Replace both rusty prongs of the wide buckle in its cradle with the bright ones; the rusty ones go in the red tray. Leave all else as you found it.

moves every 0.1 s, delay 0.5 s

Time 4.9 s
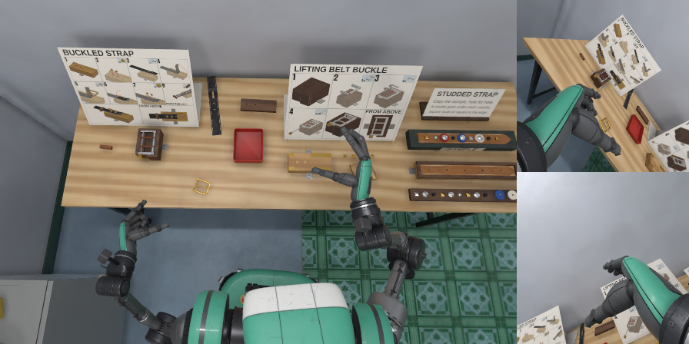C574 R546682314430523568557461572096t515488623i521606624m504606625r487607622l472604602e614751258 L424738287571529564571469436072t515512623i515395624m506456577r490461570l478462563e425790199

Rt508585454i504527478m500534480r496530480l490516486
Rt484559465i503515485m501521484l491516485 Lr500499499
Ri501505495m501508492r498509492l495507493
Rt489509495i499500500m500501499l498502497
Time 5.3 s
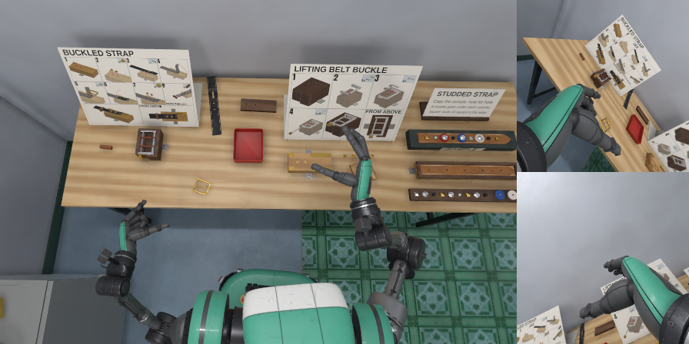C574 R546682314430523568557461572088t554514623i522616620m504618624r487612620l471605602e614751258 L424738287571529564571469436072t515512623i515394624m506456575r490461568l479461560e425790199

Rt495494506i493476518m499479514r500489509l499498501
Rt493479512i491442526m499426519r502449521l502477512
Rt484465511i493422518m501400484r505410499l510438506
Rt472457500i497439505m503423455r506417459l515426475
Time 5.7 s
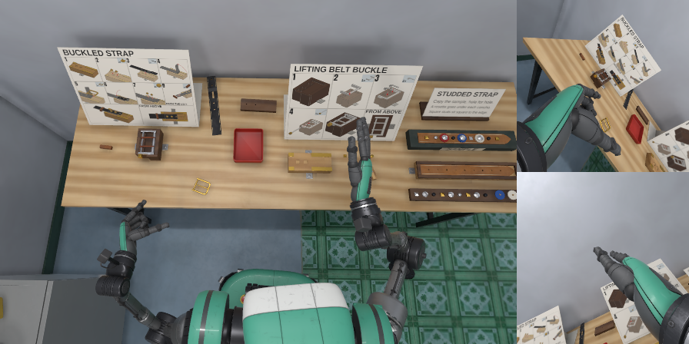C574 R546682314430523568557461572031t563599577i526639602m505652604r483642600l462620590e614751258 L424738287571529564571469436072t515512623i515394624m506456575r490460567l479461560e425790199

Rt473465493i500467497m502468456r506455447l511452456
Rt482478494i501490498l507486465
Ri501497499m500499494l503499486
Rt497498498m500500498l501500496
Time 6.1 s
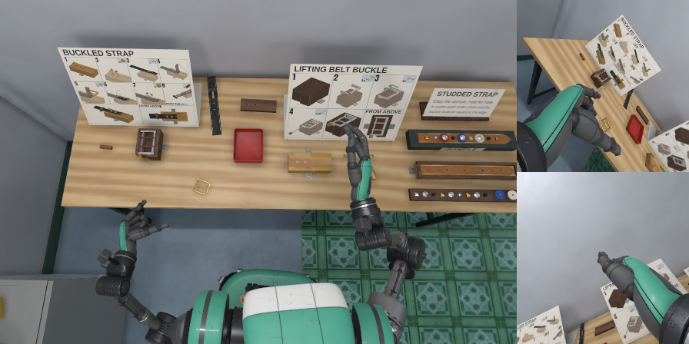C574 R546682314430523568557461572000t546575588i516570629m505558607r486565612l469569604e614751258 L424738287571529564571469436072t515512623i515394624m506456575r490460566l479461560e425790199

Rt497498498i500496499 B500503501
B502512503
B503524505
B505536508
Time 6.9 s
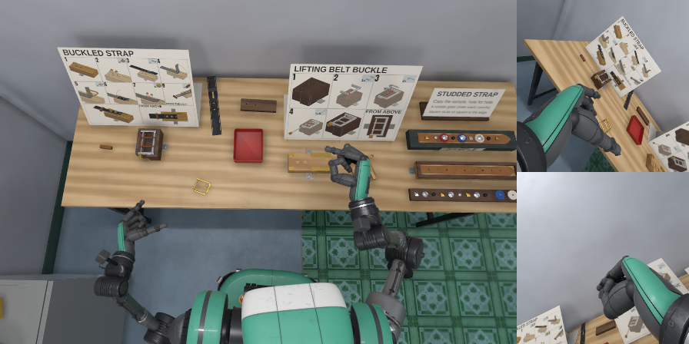C574 R542682315429523567557461573000t521544580i517548625m506543574r490540566l478539560e609751260 L420737287570530565571470437072t515512623i515394624m506456575r490460567l479461560e420790199

L499500500 B508564515
B508563514
B508558514
B507552512
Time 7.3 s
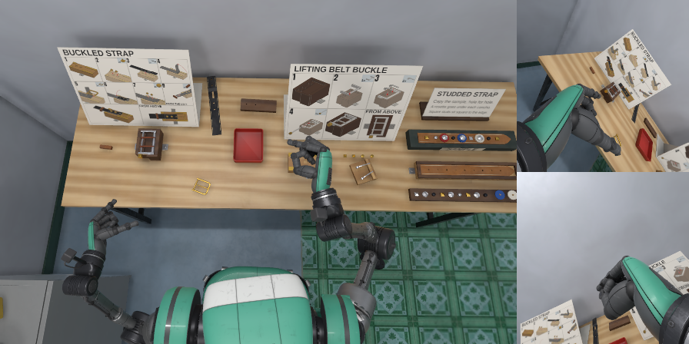C574 R514682320427523564554461575000t521544580i517548625m506543574r490540566l478539560e585751268 L395738288568529567573469439072t515512623i515394624m506456575r490460567l479461560e399790200

B506543510
B504532507
B502519505
hold
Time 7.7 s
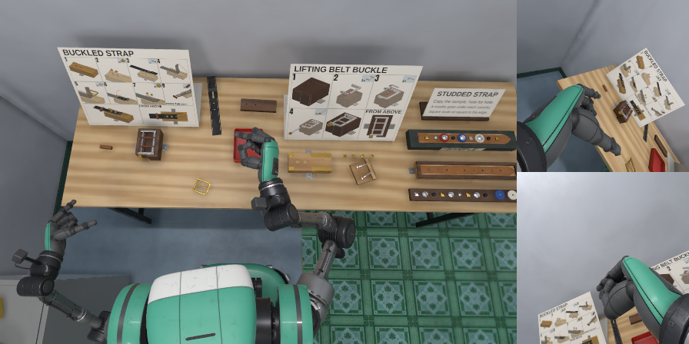C574 R483682325425523562551461577000t521544580i517548625m506543574r490540566l478539560e557751276 L365738288565529570576469442072t515512623i515394624m506456575r490460566l479461560e373790200

B501502500
B501501500
B500503500
B500504501
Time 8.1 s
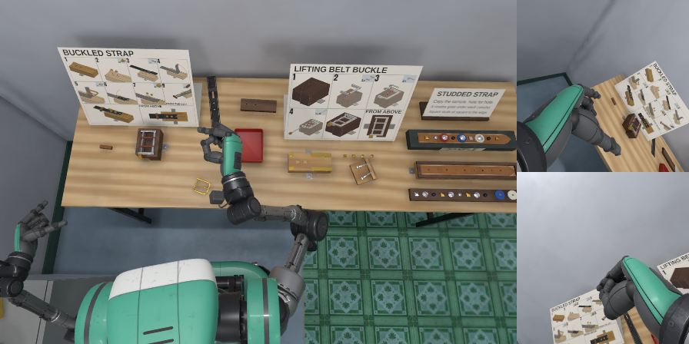C574 R465682328423524560549461578000t521544580i517548625m506543574r490540566l478539560e541751279 L348738287564529571577469444072t515512623i515394624m506456575r490460567l479461560e359790200

B501505501
B501505502
B501506501
B501507501
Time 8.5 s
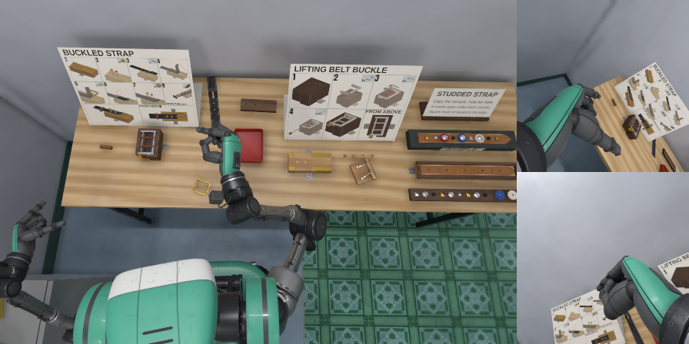C574 R466682328423523560549461578000t521544580i517548625m506543574r490540566l478539560e540751280 L348738288564529571577469444072t515512623i515394624m506456575r490460567l479461560e358790200

R499499499 B501509502
B501509503
B501510502
B501510502
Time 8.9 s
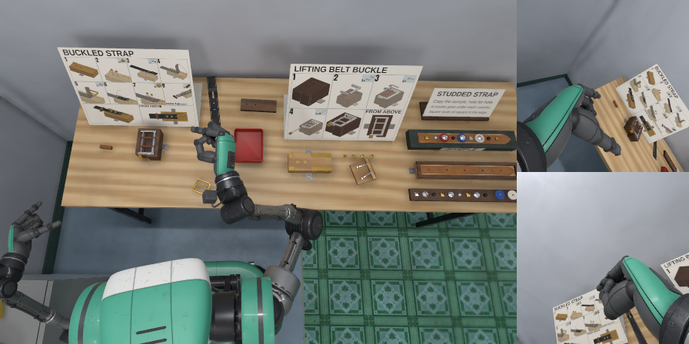C574 R463682328423523559549461578000t521544580i517548625m506543574r490540566l478539560e537751280 L346738287563529572577469444072t515512623i515394624m506456575r490460567l479461560e356790200

B502511502
B502511503
B502511503
B501511503
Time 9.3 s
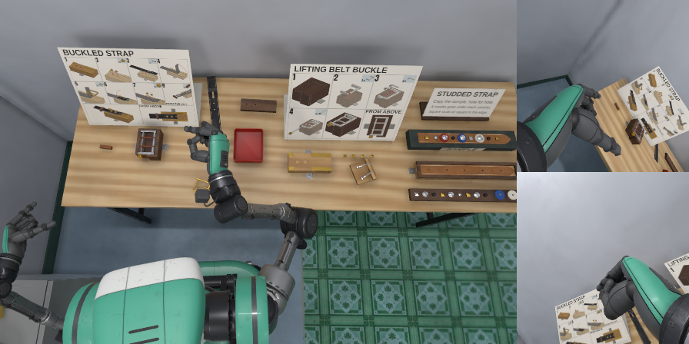C574 R458682328423523559548461579000t521544580i517548625m506543574r490540566l478539560e533751281 L341738287563529572578469445072t515512623i515394624m506456575r490460566l479461560e352790200

B501511502
B501511502
B502511503
B502511503
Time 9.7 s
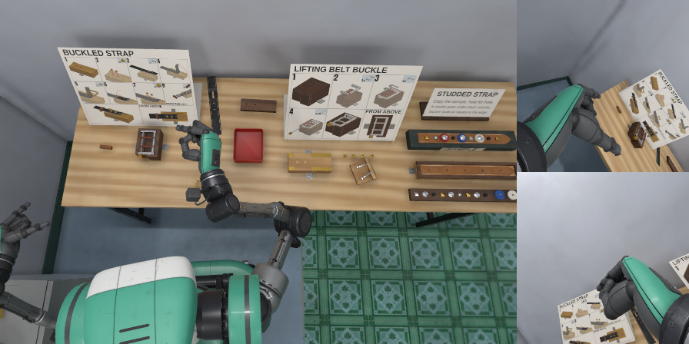C574 R453682329422523558547461579000t521544580i517548625m506543574r490540566l478539560e528751282 L336738287562529573578469446072t515512623i515394624m506456575r490460567l479461560e347790199

B502510502
B501509502
B501509502
B501508502
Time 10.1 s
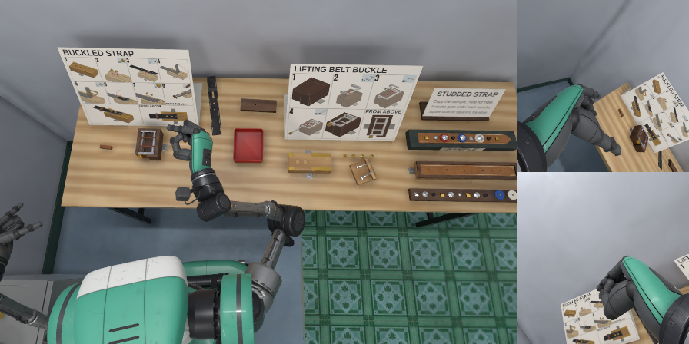C574 R447682329422523558547461579000t521544580i517548625m506543574r490540566l478539560e523751283 L331738286562529573578469446072t515512623i515394624m506456575r490460567l479461560e343790199

B501507502
B501507502
B501506501
B501505501
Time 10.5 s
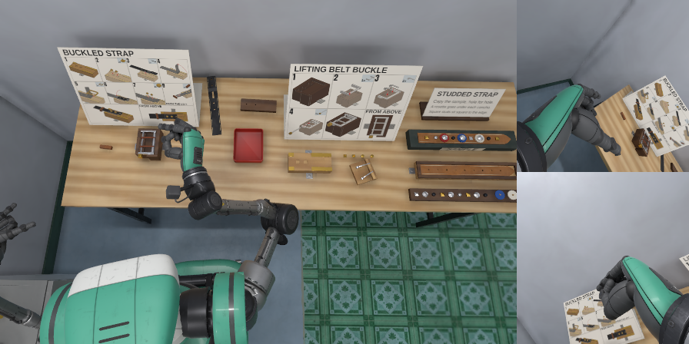C574 R443682330421523557546461580000t521544580i517548625m506543574r490540566l478539560e518751284 L326738286561529573579469447072t515512623i515394624m506456575r490460566l479461560e339790199

B500503501
B500502500
B500501500
hold
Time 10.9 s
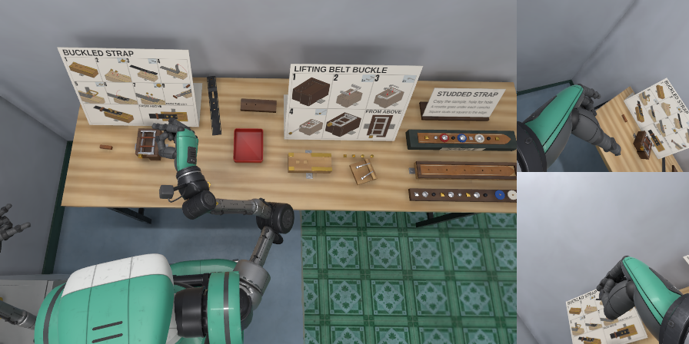C574 R439682330421523557546461580000t521544580i517548625m506543574r490540566l478539560e515751285 L323738286561529574579469447072t515512623i515394624m506456575r490460567l479461560e336790199

B500501500
B500502500
B501503501
B501503501
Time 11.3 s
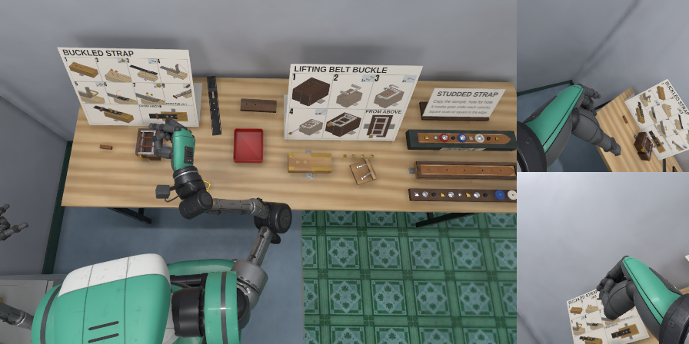C574 R438682330421523557546461580000t521544580i517548625m506543574r490540566l478539560e514751285 L322738286561529574579469447072t515512623i515394624m506456575r490460567l479461560e335790199

B501504501
B500505501
B500505501
B500505501
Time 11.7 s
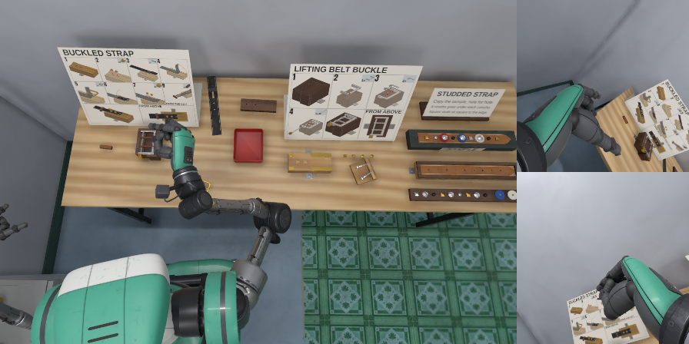C574 R437682330421523557546461580000t521544580i517548625m506543574r490540566l478539560e513751285 L321738286561529574579469447072t515512623i515394624m506456575r490460566l479461560e334790199

B501505501
B501505501
B501505501
B501504501
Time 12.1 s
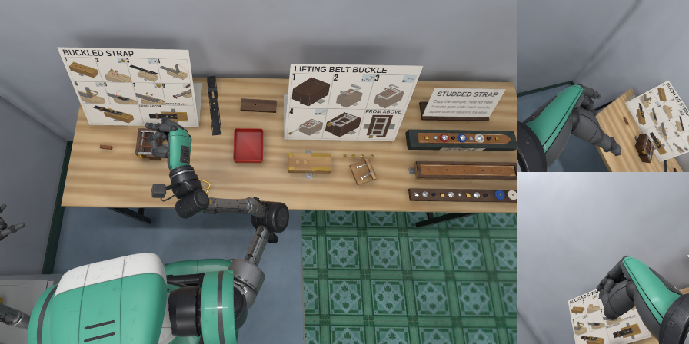C574 R435682330421523556546461580000t521544580i517548625m506543574r490540566l478539560e511751286 L319738286561529574579469447072t515512623i515394624m506456575r490460567l479461560e332790199

B501504501
hold
B500503501
B500499500
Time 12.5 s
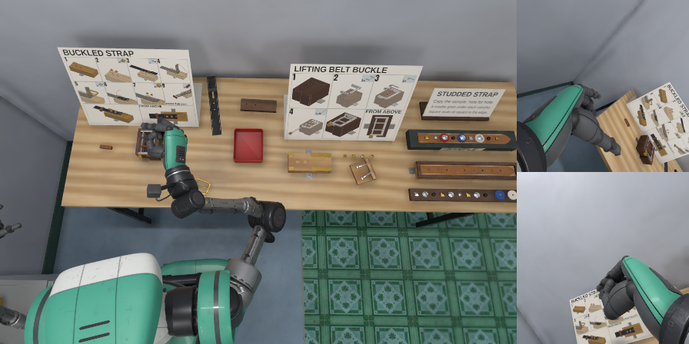C574 R432682331421523556545461580000t521544580i517548625m506543574r490540566l478539560e509751286 L317738286560529574579469448072t515512623i515394624m506456575r490460567l479461560e330790198

L497501499 B499493498
B497488497
hold
hold
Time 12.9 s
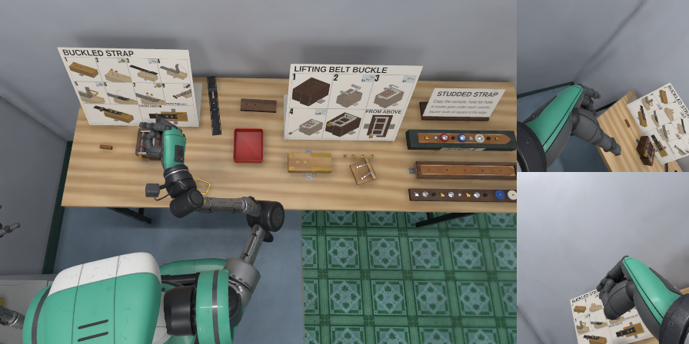C574 R432682331420523556545461580000t521544580i517548625m506543574r490540566l478539560e507751286 L316738285560529574579469448072t515512623i515394624m506456575r490460567l479461560e329790198

hold
hold
hold
hold
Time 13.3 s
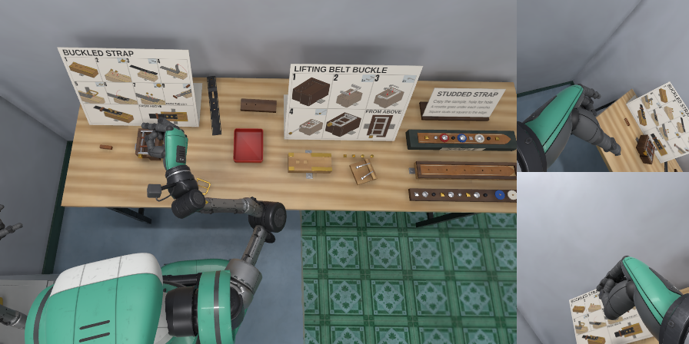C574 R436682330421523557546461580000t521544580i517548625m506543574r490540566l478539560e511751285 L320738285561529574579470447072t515512623i515394624m506456575r490460567l479461560e332791198

hold
hold
hold
hold
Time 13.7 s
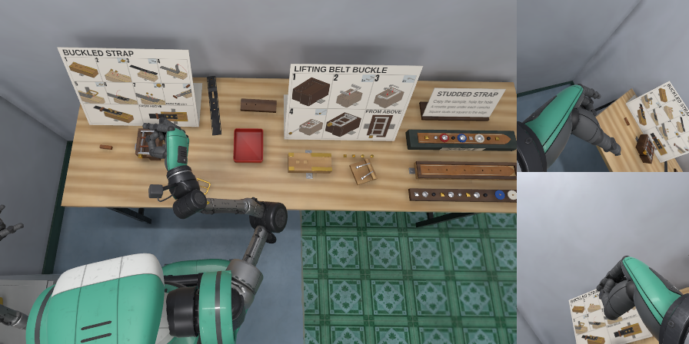C574 R434682330421523556546461580000t521544580i517548625m506543574r490540566l478539560e511751285 L319738285561529574579469447072t515512623i515394624m506456575r490460567l479461560e332790198

hold
hold
hold
hold
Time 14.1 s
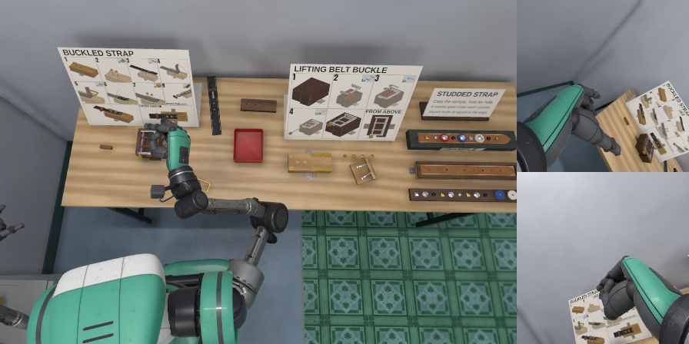C574 R435682330421523556546461580000t521544580i517548625m506543574r490540566l478539560e511751285 L319738285561529574579469447072t515512623i515394624m506456575r490460567l479461560e333790198

R494512506504492493500
R488525511507483486500
R486532514509478484500
R486531513510478484500
R485531513510478484500
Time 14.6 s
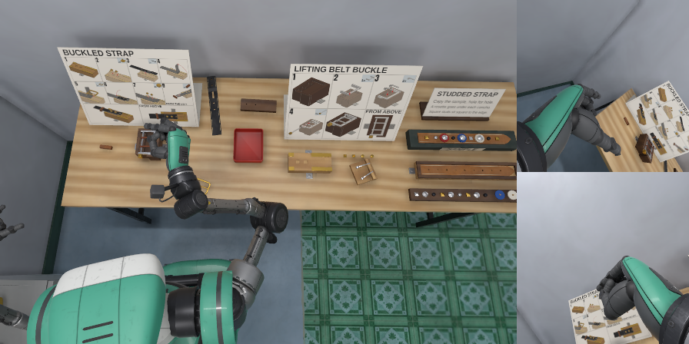C574 R435682330421523557546461580000t521544580i517548625m506543574r490540566l478539560e511751285 L319738285561529574579469447072t515512623i515394624m506456575r490460567l479461560e333790198

R484531513510478483500
R485531514510478484500
R485530514510479484500
R485530514510479484500
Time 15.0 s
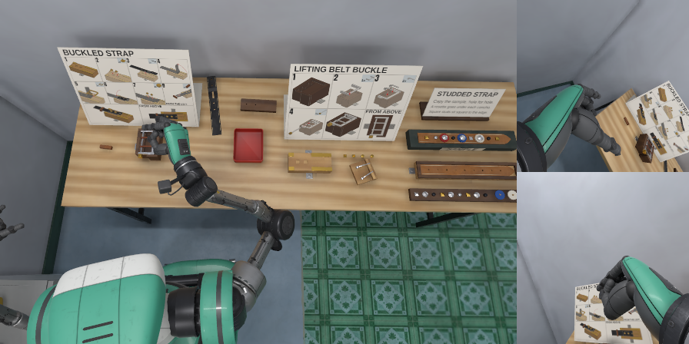C574 R428696335414537536510443582000t521544580i517548625m506543574r490540566l478539560e518758279 L319738285561529574579469447072t515512623i515394624m506456575r490460567l479461560e333790198

R484530514510478483500
R483530513510478483500
R483529513510479484500
R483530512510479484500
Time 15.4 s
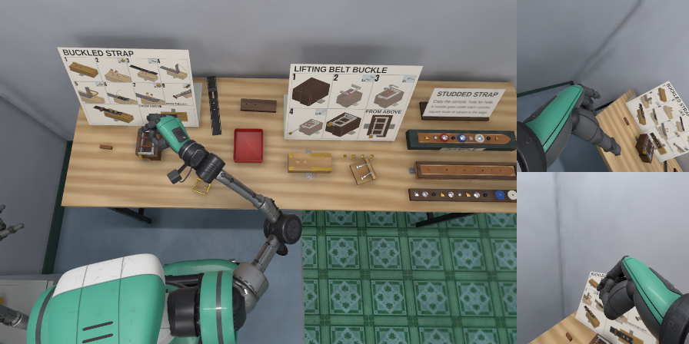C574 R422707339416552518476435573000t521544580i517548625m506543574r490540566l478539560e521756278 L319738285561529574579469447072t515512623i515394624m506456575r490460567l479461560e332790198

R483530512510479483500
R482530512510479483500
R482530512510479483500
R482530512510479483500
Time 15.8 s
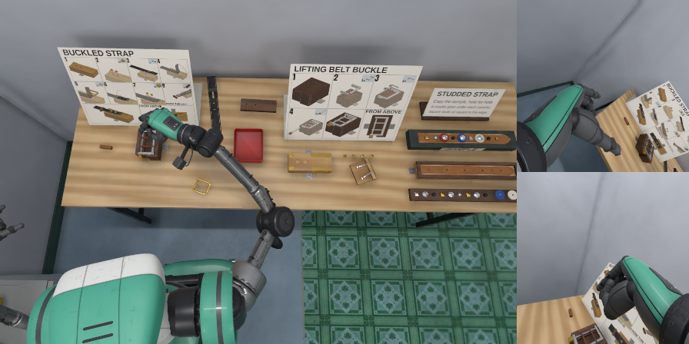C574 R415722345429571501438437547000t521544580i517548625m506543574r490540566l478539560e513754284 L319738285561529574579469447072t515512623i515394624m506456575r490460567l479461560e333790198

R482530512510479483500
R483532511510480484500
R484533510509481485500
R489533507507487489500
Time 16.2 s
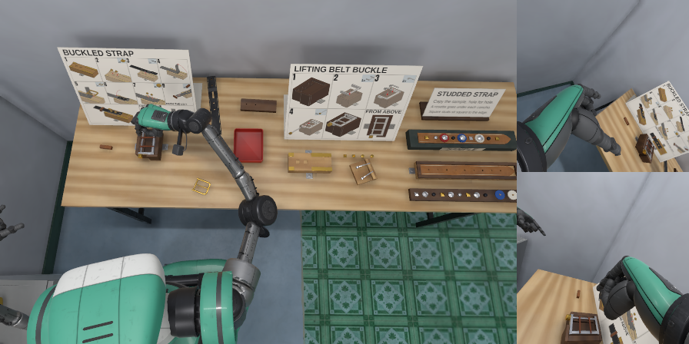C574 R408736350449586493414451516000t521544580i517548625m506543574r490540566l478539560e498748291 L319738285561529574579469447072t515512623i515394624m506456575r490460567l479461560e333790198

R495531504504493494500
R500531502502498497500
R501527501
R501517500
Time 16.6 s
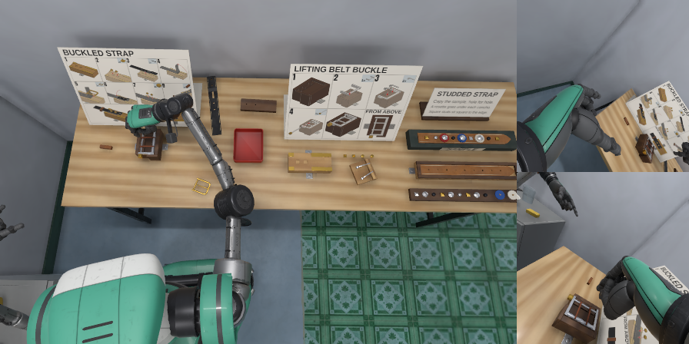C574 R403748354469595493406468488000t521544580i517548625m506543574r490540566l478539560e479737295 L319738285561529574579469447072t515512623i515394624m506456575r490460567l479461560e333790198

R500506500
hold
hold
hold
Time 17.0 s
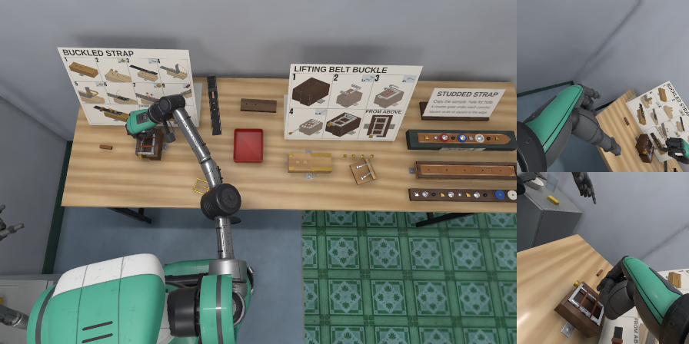C574 R402762355475597495405474481000t521544580i517548625m506543574r490540566l478539560e475739294 L319738285561529574579469447072t515512623i515394624m506456575r490460566l479461560e333790198

hold
R499500500 B500498501
R498499499 B501496501
R498499498 B501495502
R498500499500501500500 B502494502
R495501498 B502492504
